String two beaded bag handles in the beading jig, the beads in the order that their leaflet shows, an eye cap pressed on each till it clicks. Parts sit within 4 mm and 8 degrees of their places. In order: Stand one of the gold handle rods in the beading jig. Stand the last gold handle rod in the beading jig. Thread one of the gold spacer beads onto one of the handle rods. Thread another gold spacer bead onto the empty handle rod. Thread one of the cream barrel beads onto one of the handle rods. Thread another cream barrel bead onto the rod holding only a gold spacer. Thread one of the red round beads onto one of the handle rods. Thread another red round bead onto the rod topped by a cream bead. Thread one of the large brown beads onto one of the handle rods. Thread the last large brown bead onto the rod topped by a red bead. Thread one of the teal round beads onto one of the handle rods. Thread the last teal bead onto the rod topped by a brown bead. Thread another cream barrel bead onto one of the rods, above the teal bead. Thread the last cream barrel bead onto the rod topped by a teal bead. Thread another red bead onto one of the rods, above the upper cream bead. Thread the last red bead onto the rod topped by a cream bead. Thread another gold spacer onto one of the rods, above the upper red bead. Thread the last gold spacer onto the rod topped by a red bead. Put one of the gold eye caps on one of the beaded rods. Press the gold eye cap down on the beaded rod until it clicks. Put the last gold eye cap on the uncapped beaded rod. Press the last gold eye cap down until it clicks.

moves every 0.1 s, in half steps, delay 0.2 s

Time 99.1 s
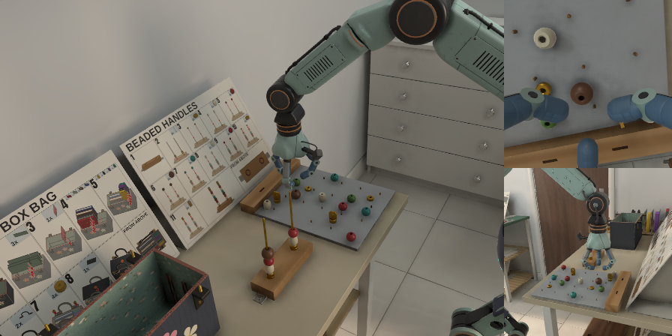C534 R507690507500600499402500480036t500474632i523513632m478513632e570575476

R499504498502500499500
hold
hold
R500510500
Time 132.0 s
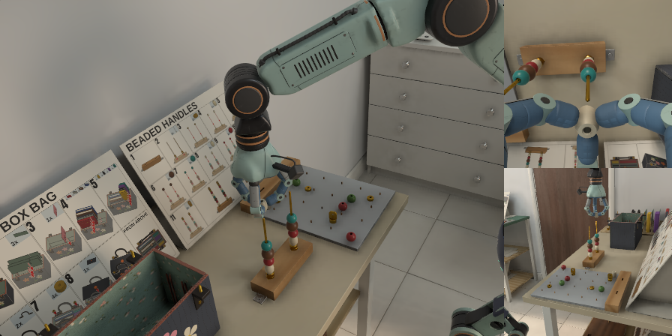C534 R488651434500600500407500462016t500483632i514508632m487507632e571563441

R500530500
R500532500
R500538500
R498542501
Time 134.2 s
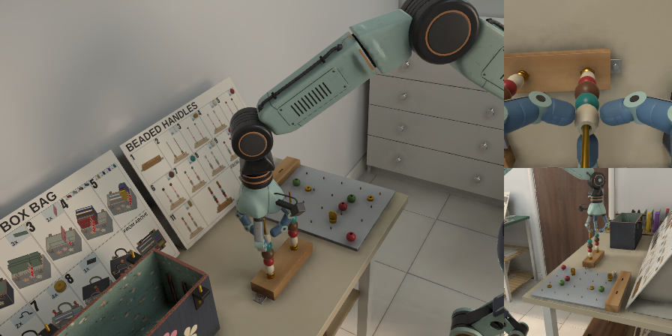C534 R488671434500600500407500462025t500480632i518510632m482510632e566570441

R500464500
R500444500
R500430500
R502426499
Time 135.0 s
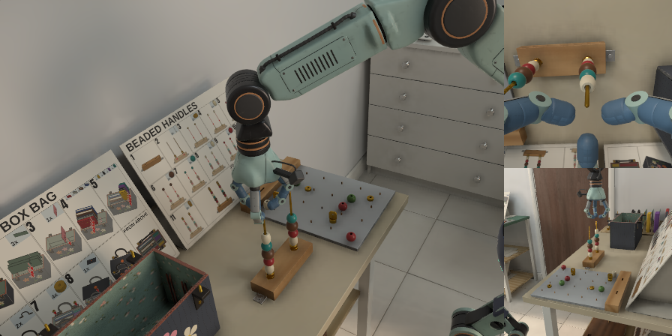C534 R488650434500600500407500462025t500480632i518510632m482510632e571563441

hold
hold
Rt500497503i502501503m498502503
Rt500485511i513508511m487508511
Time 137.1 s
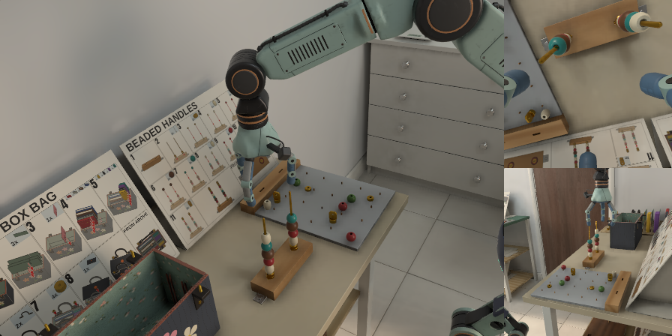C534 R488655461501600500400501493095t500440647i546527647m454527647e570565453

R500546568502534499500t500508500i490494500m510494500
R500548566502534501500t500508500i490494500m510494500
R500548568501536502500t500509500i489494500m511494500
R502546568500534500500t500512500i489494500m511494500
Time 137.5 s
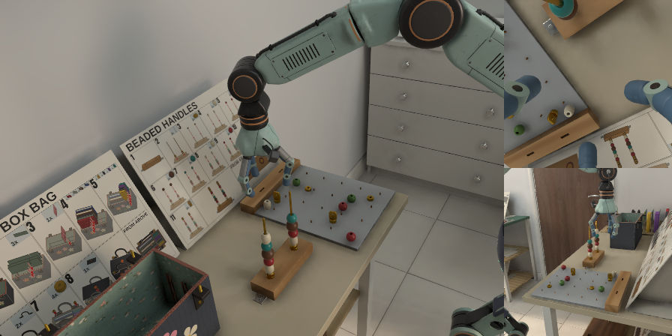C534 R487666478501600500403501522068t500451647i533519647m467519647e567571460

R500548568502534499500t500512500i489494500m511494500
R500548566502534501500t500512500i491495500m509495500
R502552560501530502500t500512500i495497500m505497500
R501552548500526500500t500512500i497498500m503498500
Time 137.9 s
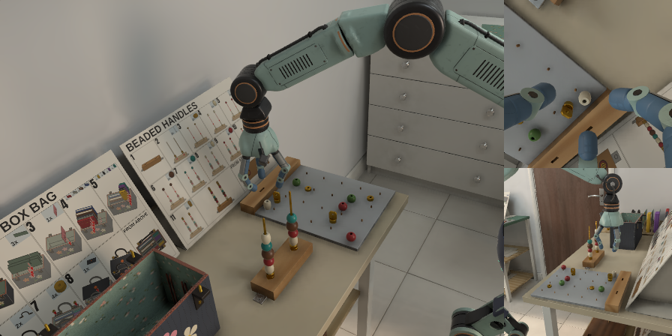C534 R487676492501600500410501545042t500464647i522513647m478513647e564579467

R500542529500516500500t500502499i496497498m504498498
R499530513t500509496i485492493m515492493
R501516502t500503499i497498499m503498499
Rt500511497i491495496m509495496
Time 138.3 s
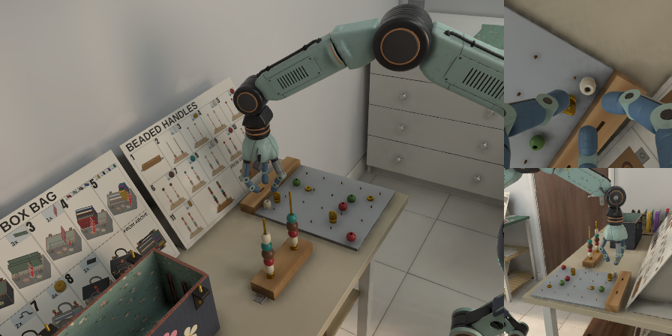C534 R487686499501600499417501556020t500476645i513507643m487508643e561585472

Rt500514495i487492492m513492492
Rt500497502i504502502m496502502
Rt500494504i511507505m489506505
R499510498i512508506m488508506
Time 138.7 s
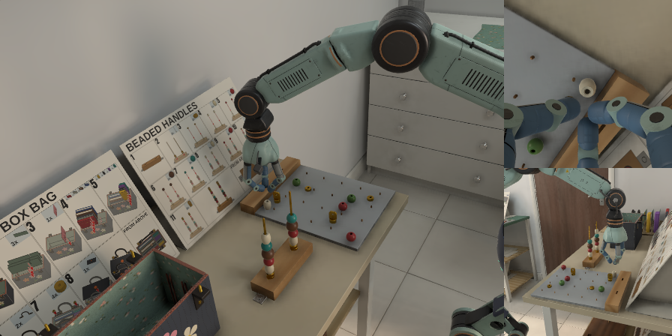C534 R487686499500600499417501555009t500482644i509505642m491505642e561585472

R499524498
R500536500
R500540500
R500534500
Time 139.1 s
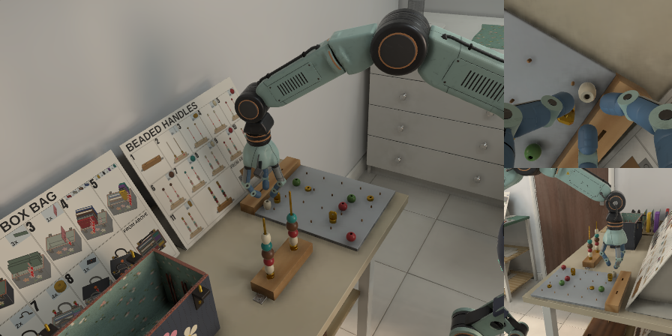C534 R487692498500600499417501555027t500478647i518511646m482511646e560588472

R500522500
R500516500
R500514500
R500508500
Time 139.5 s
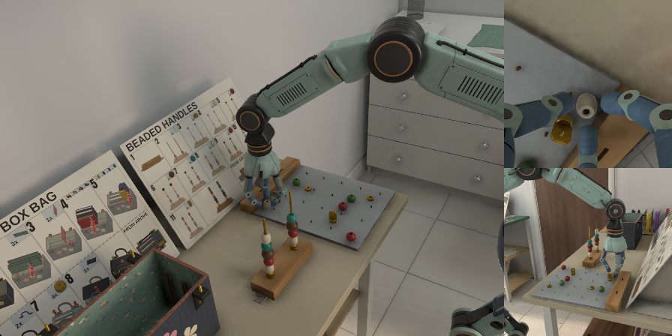C534 R487696498500600499417501555027t500478647i519511646m481511646e559591473

hold
hold
R500500500t500505500i496498500m504498500
hold
Rt500505500i496498500m504498500
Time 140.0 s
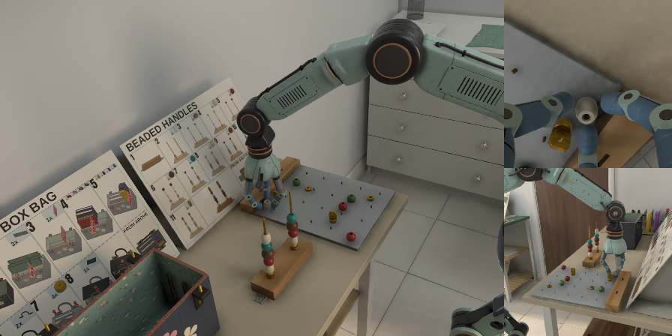C534 R487697498500600499417501555026t500479647i518510647m482510647e559592473

Rt500505500i496497500m504497500
Rt500505500i496497500m504497500
Rt500500499i496497500m500499500
Rt500503498i497499498m503498498
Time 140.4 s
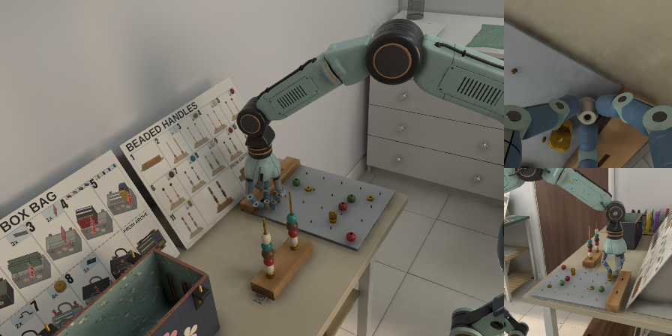C534 R487697498500600499417501555016t500484647i514508647m486508647e559592473

Rm504498498
hold
Ri498499499
hold
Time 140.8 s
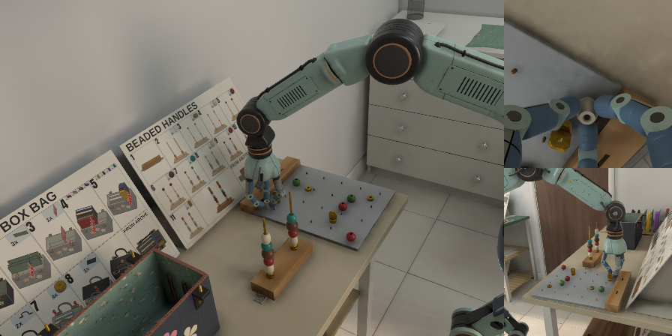C534 R487697498500600499417501555016t500484646i513508646m486509647e559592473

hold
R500498500
R500498494
R500498485
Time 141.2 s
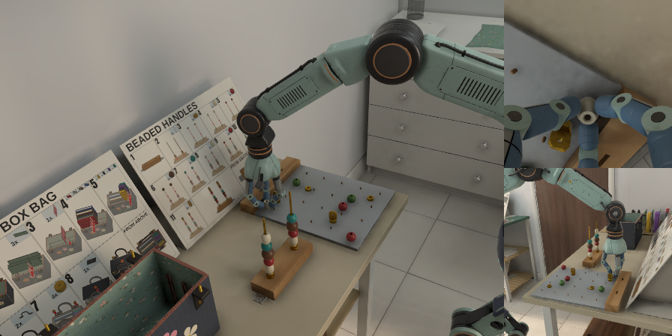C534 R487697498500600499417501555016t500484646i513508646m486509647e559592473

R499500482
R500500484
R500500484
R500500484
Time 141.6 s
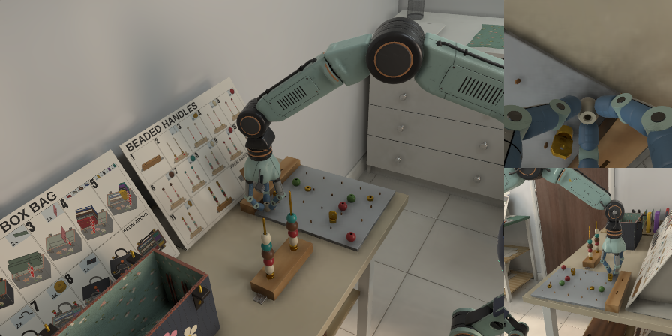C534 R487697495500600499417501555016t500484646i513508646m486509647e559590471

R501500489m503496498
R501500496
hold
hold
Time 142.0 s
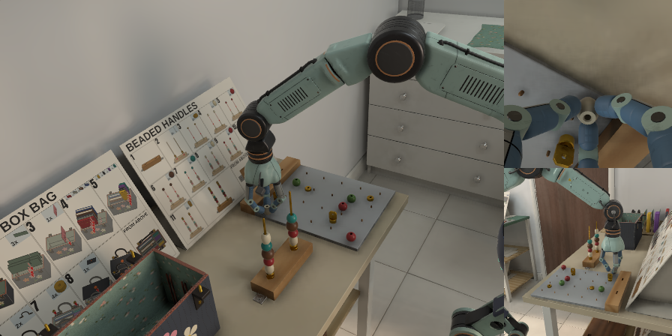C534 R488697493500600499417501555016t500484646i513508646m486508647e559589470

Rt500502499i498499499m503498498
Rt500501500i499500500m501499500
Rt500499500i501501500m499501500
Rt500497500i503502500m497502500
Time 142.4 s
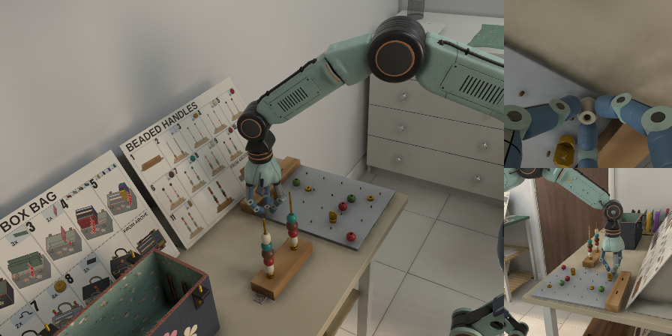C534 R488697493500600499417501555016t500484647i513508646m486508647e559589470

Rt500495500i505503500m496502500
Rt500495500m496502500
hold
hold
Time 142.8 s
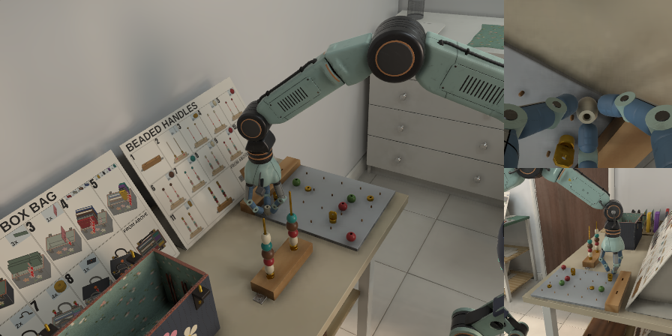C534 R488697493500600499417501555026t500479647i518511647m482511647e559589470

R500498500i501500500
R500490500
R500478500
R500460500
R500448500
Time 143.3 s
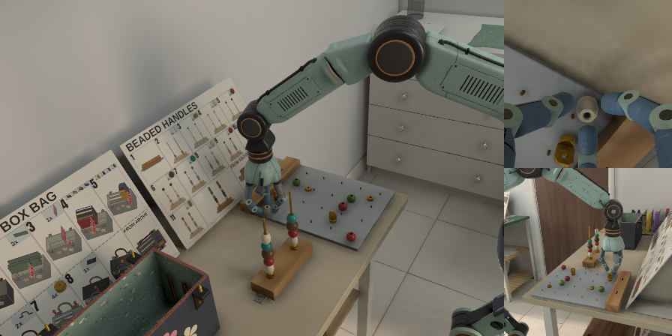C534 R488695493500600499417501555028t500478647i519511647m481511647e559588470

R500456500
R500470500
R500486500
hold
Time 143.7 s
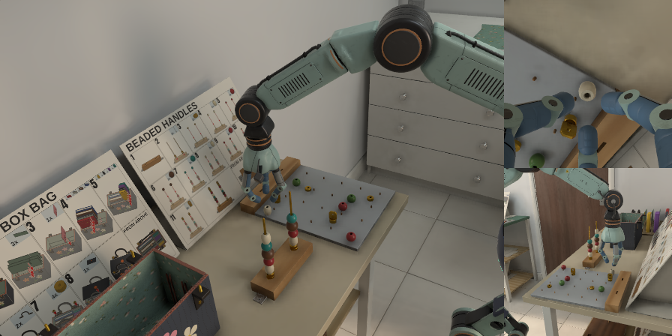C534 R488685493500600499417501555028t500478647i519511647m481511647e562583469

hold
hold
Rt500491503i508505503m493504502
Rt500473506i524514506m476514505
Rt500452503i540523503m460523503
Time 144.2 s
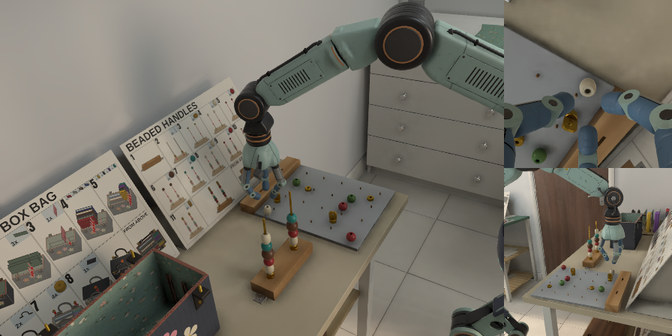C534 R488685493500600499417501555031t500476647i520512647m480512647e562583469

Rt500454498i543525497m457525498
Rt500467494i531518494m469518494
Rt500484495
hold
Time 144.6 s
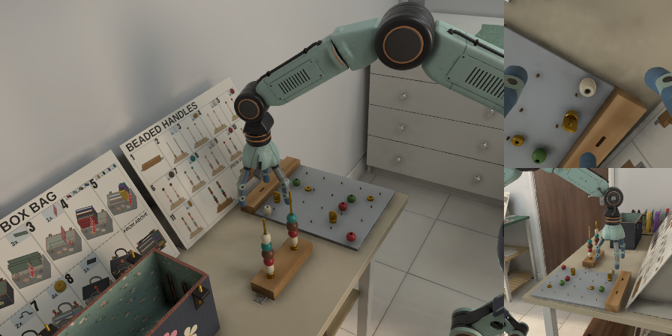C534 R488685493500600499417501555134t500424649i565537649m435537649e562583469

hold
hold
R500506500t500506500i495497500m506497500
R500514500t500513500i490494500m511494500
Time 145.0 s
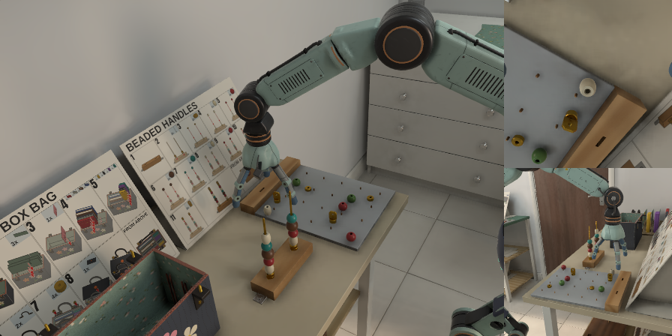C534 R488685493500600499417501555142t500418646i571541647m429541646e562583469

R500518500t500512500i490494500m510494500
R500516500t500509500i491495500m510494500
R500510500t500506500i491495500m510494500
Rt500505500i491495500m510494500
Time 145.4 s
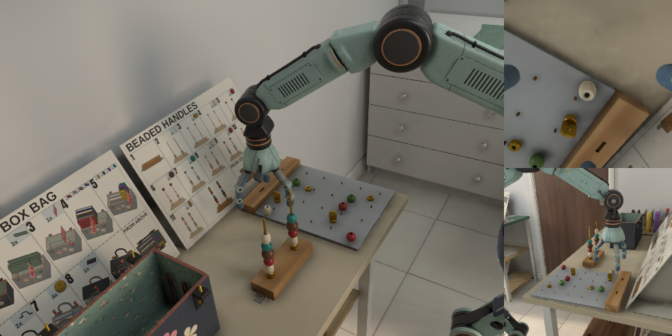C534 R488688493500600499417501555118t500432647i558534647m442533647e561585469

Rt500505500i491495500m510494500
Rt500507500i491495500m510494500
Rt500508500i491495500m510494500
Rt500508500i490494500m510494498
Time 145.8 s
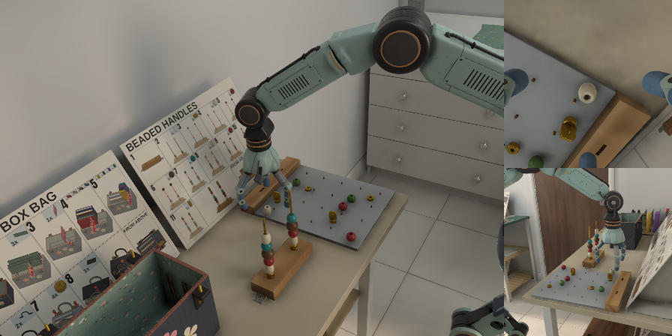C534 R487689493500600499417501555099t500438647i549528647m453527647e561585469

Rt500508500i490494497m510494494
Rt500508500i490494493m510494490
Rt500508500i490494489m511494488
Rt500511495i490494488m510494491
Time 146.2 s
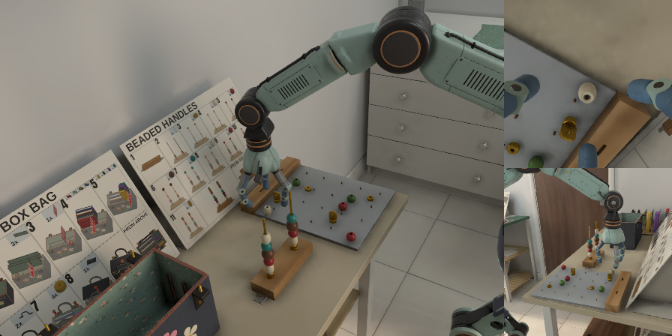C534 R487689493500600499417501555068t500450647i534520642m468518639e561585469

Rt500512491i490495492m509495495
Rt500512489i491495497m508496499
Rt500513490i495497499m505498500
Rt500510494i495497500m503498500
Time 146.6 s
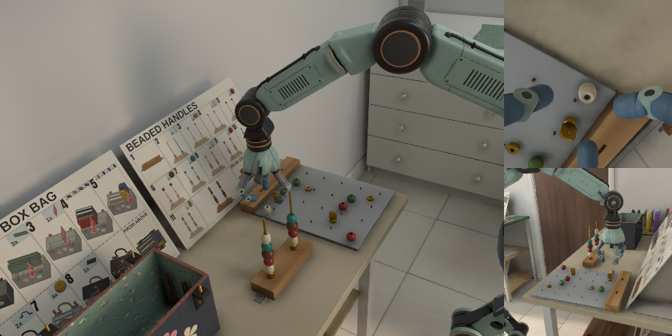C534 R487689493500600499417501555041t500465637i523513633m479512633e561585469

Rt500507497m501499500
Rt500505499
Rt500504500
Rt500495501i496498498m504498498
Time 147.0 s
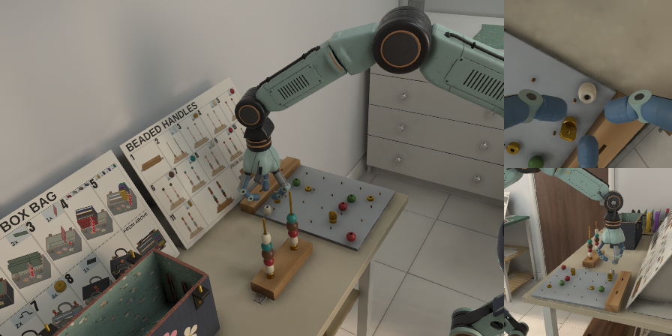C534 R487689493500600499417501555031t500474633i520511633m480511633e561585469

Rt500502500i500500499m501500500
Ri501500500m499500500
R500502500m498501501
R501514502
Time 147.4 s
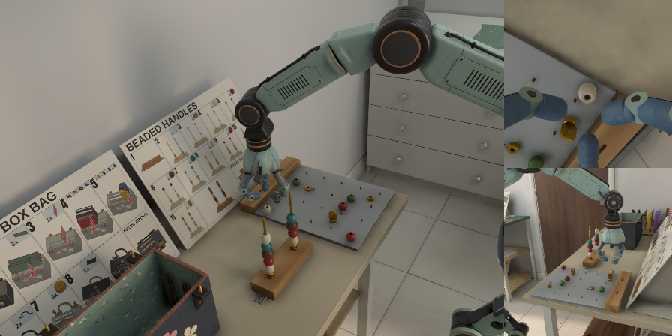C534 R487689493500600499417501555029t500476633i518511632m482511632e561585469

R501528502
R500546500
R500552500
R500544500
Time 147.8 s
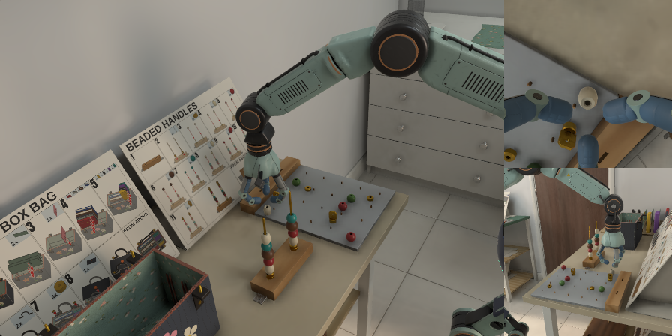C534 R488696493501600499417501555029t500477633i519511633m481511633e559588470

R500528500
hold
R500502500
hold
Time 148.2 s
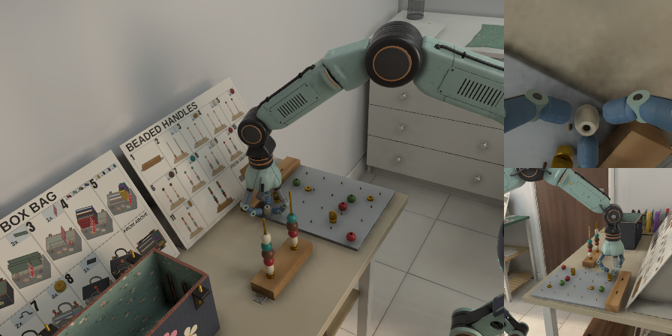C534 R488701493500600499417501555029t500477633i519511633m481511633e558592470

hold
Rt500505500i496498500m504498500
hold
Ri495498500m504497500
Rt500504500i496498500m504497500
Ri496498500m504497500
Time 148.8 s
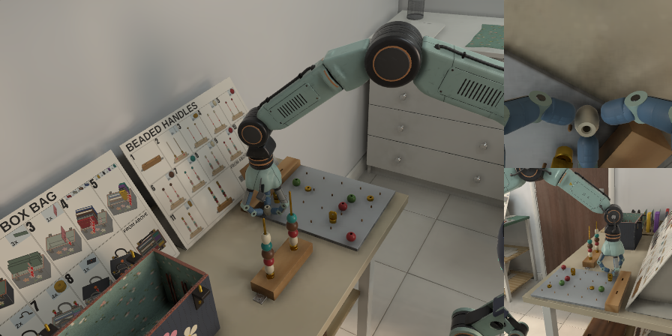C534 R488701493500600499417501555021t500482633i516509633m484509633e558592470

Rt500504500i496497500m505498500
Rt500500499i498499499m502499499
Rt500502498i496498497m504498497
R500502500
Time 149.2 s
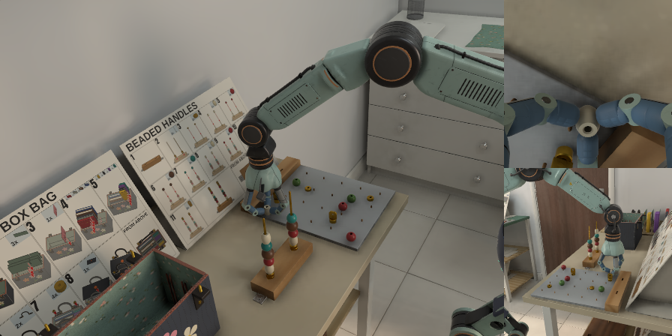C534 R488701493500600499417501555016t500484633i514508634m486508634e558592470

Ri497498497
R500498500
R500488500
R500472500
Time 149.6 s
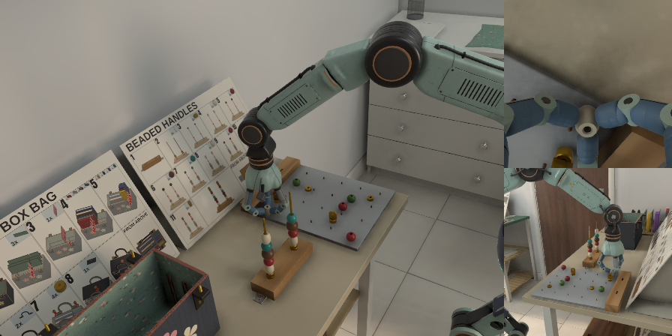C534 R488701493500600499417501555016t500484633i513507632m486507633e558592470

R501448496500496500500
R505428486500492500500
R512418468500490500500
R520418451500488500500
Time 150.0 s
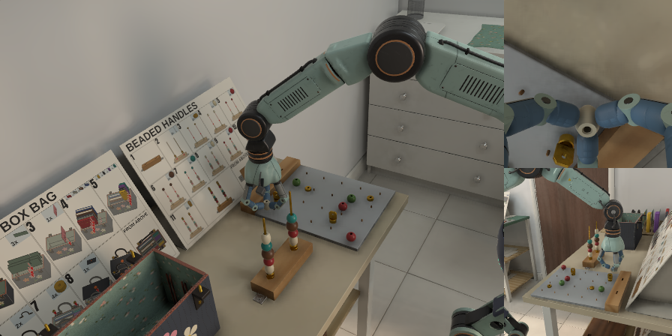C534 R488691492500600499415500553016t500484633i514507632m487507633e561585469

R522422442499486498500
R522422438499484498500
R522424438499486498500
R524424437499486498500
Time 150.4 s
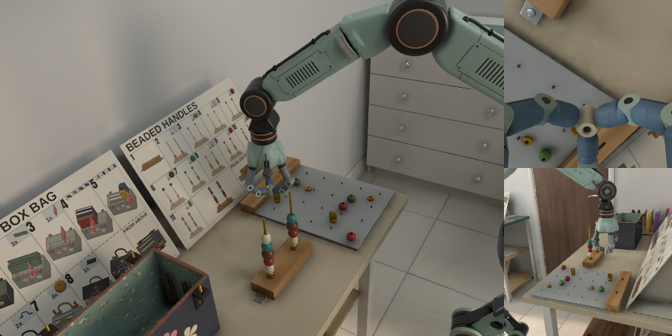C534 R493673479500600500410500543016t500484633i514507632m487507633e568570461

R524426437499486498500
R524430435499486498500
R524444435499488498500
R522458438500490500500
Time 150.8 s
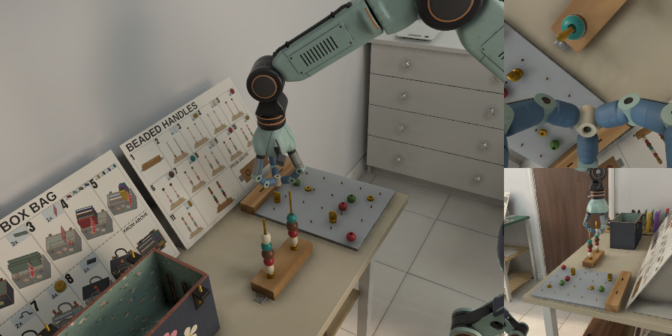C534 R497658467500600500406500535016t500484633i514507632m487507633e577558454

R516478454
R511492472
R503500489
R501500498498498499500i497499499m503497497
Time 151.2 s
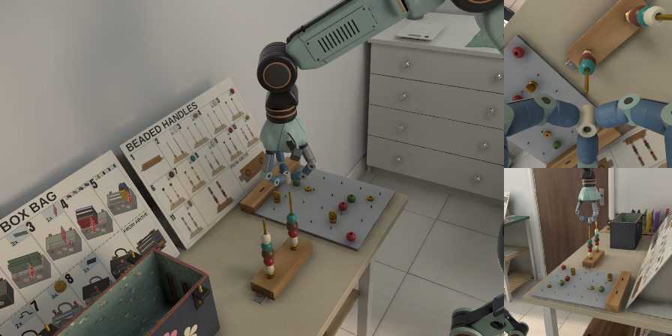C534 R502650455500600500404500529016t500484633i514507632m487507633e582553450

R500500500
hold
R500504500
R499516498
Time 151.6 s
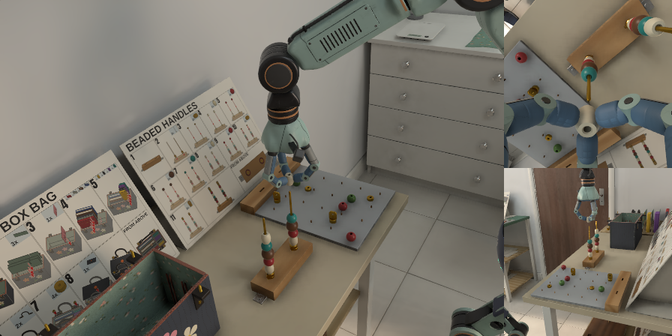C534 R502650455500600499404501529016t500484633i514508632m486507632e582553450

R498526499i498499499m502499499
R498530499t500501499
R500532500
R500538500
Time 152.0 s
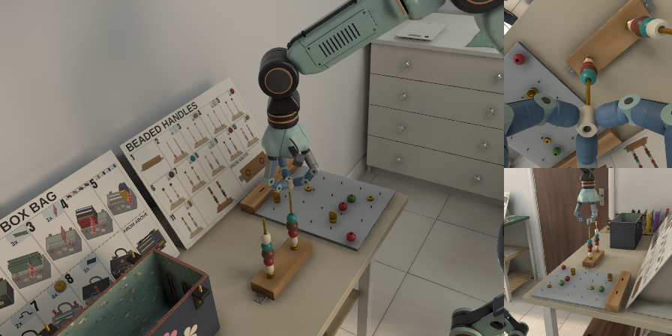C534 R502654455501600499404501529016t500484633i514508632m486507632e580555450

R500544500
R500550500
R500550500
R500538500
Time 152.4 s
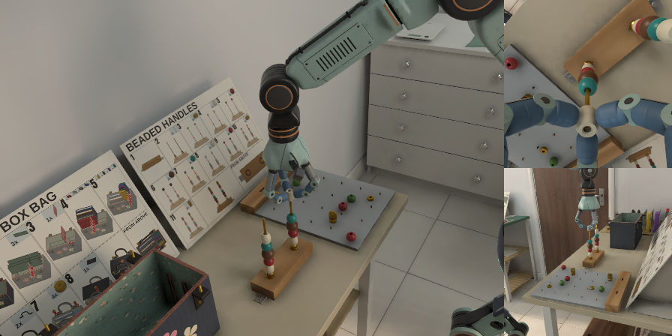C534 R502665454501600499404501529016t500483632i513508632m486507632e577558450

R500526500
R500514500
hold
hold
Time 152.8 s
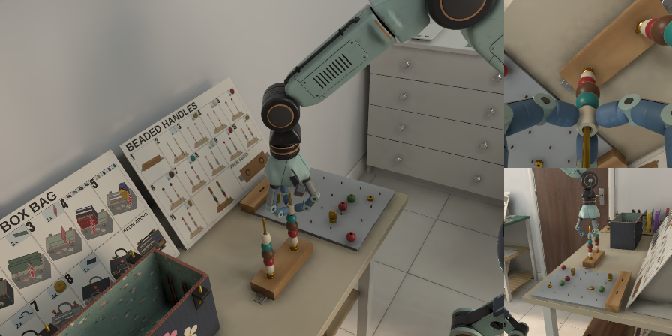C534 R502671454501600499404501529016t500483632i513508632m486507632e574560450

Ri499498499m502499499
Ri499499499m501499499
Rt500499500i500501500m499500500
Rt500497500i502502500m498501500
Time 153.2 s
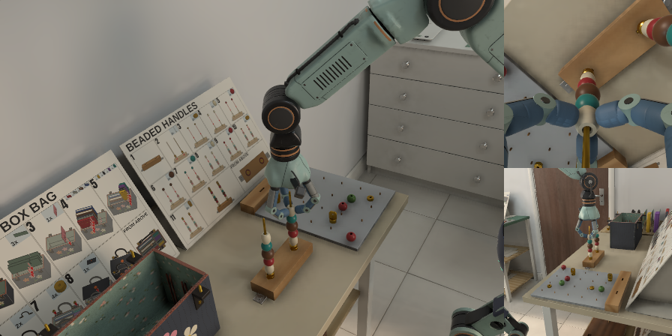C534 R502671454500600499404501529016t500483632i514507632m486507632e575560450

Rt500495500i504503500m496502500
Rt500493500i507504500m494504500
Rt500496500
Rm497503500
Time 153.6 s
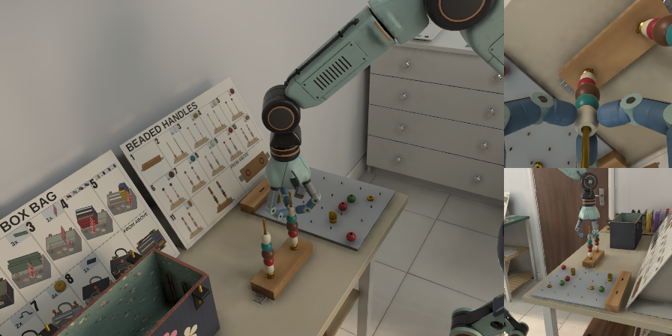C534 R502671454500600499404501529025t500478633i517510632m482509632e575560450

hold
R500492500
R500478500
R500456500500498500500
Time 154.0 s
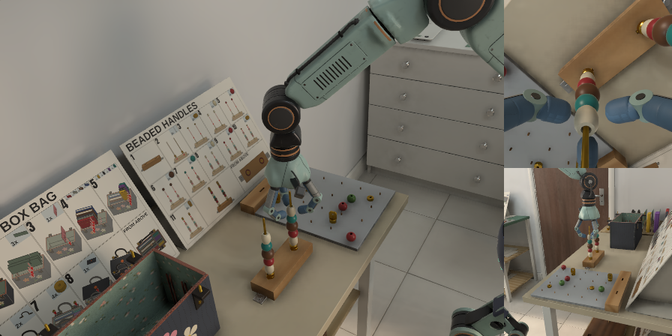C534 R502671454500600499404501529032t500476633i521512633m479512633e575560450

R502430499500492500500
R519428503500484500500
R546442510500478500500
R566486515500476500500
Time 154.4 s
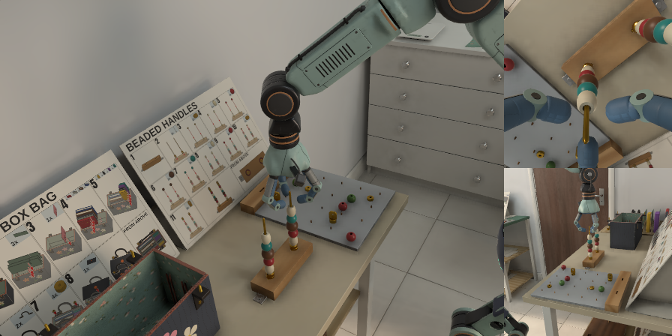C534 R502659454500600499403500524032t500476632i521512633m479512633e581554450

R575536517499476498500
R573570517501478498500
R566582515500478500500
R564586514500476500500
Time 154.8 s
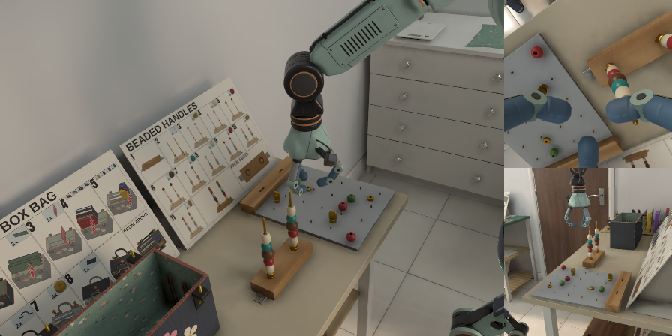C534 R517660458500600500400500506032t500476632i521512633m479512633e589548451

R561586512499476498500
R553584510499478498500
R544580511500480500500
R531564506500486500500
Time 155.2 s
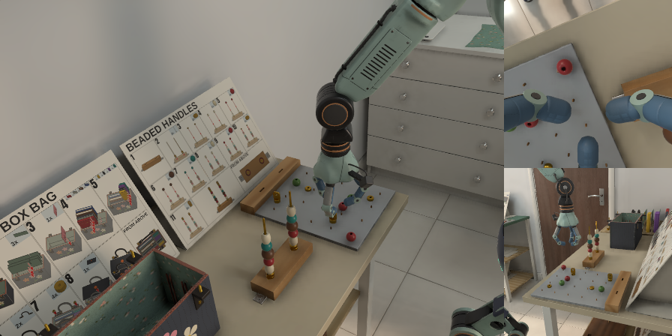C534 R532682461501600500401501487032t500476633i521512633m479512633e586551454

R516544504
R504524501
hold
R500500500
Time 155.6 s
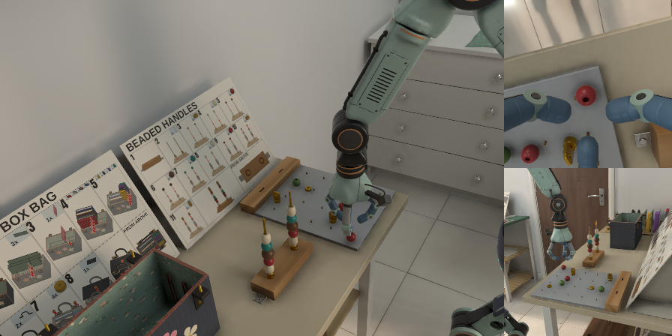C534 R536693463501600499402501480032t500476633i521512633m479512633e581555456

hold
R500500500
R500506500
R499514502
R499526504
